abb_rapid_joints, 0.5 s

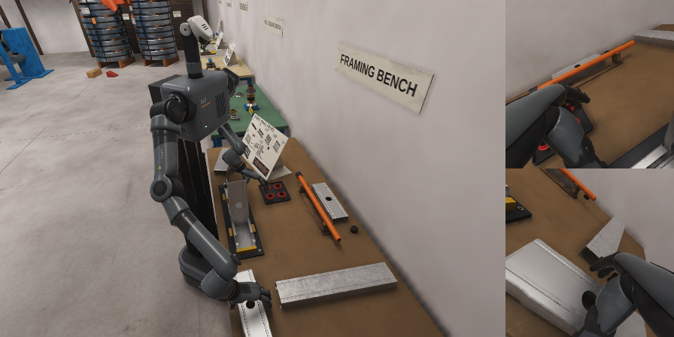R joints 20 43 -16 49 89 -54 -75, 538 -457 48, 0 0 -100, 72 69 1, 96, tips 17 -18 119, 30 111 121, 6 112 122, -19 112 119. L joints -31 19 -44 125 139 63 -94, 298 36 107, 19 -25 -95, -83 -55 -2, 96, tips 17 18 120, 30 -111 121, 6 -112 122, -18 -112 118. Torso joints 809. Base. Camera 809 -873 984, -41 71 -57, 88 47 -3
T_ROB_R: MoveAbsJ [20.3,43.2,-16.3,49.1,89.1,-54.0,-75.3], vmax, fine, tool0;
T_ROB_R: g_MoveTo 96.0;
T_ROB_R: Set_thumb [17.0,-17.5,119.1];
T_ROB_R: Set_index [29.6,111.4,120.9];
T_ROB_R: Set_middle [5.6,112.1,122.0];
T_ROB_R: Set_ring [-18.5,112.3,118.5];
T_ROB_L: MoveAbsJ [-31.2,19.1,-43.6,124.8,139.4,63.2,-94.2], vmax, fine, tool0;
T_ROB_L: g_MoveTo 96.0;
T_ROB_L: Set_thumb [17.3,18.0,119.6];
T_ROB_L: Set_index [29.6,-111.1,121.1];
T_ROB_L: Set_middle [5.6,-112.3,122.2];
T_ROB_L: Set_ring [-18.5,-111.9,118.1];
Set_torso [809.0];
Set_base [0.0,0.0,0.0];

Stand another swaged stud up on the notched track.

T_ROB_R: MoveAbsJ [21.9,41.9,-16.3,45.3,89.3,-53.8,-77.8], vmax, fine, tool0;
T_ROB_R: Set_thumb [17.0,-13.5,121.2];
T_ROB_R: Set_index [28.6,104.4,123.9];
T_ROB_R: Set_middle [5.6,107.1,124.0];
T_ROB_R: Set_ring [-17.5,106.3,120.5];
T_ROB_L: Set_thumb [17.4,18.3,119.5];
T_ROB_L: Set_index [29.6,-110.6,121.7];
T_ROB_L: Set_middle [5.6,-111.6,122.8];
T_ROB_L: Set_ring [-18.0,-112.0,118.0];
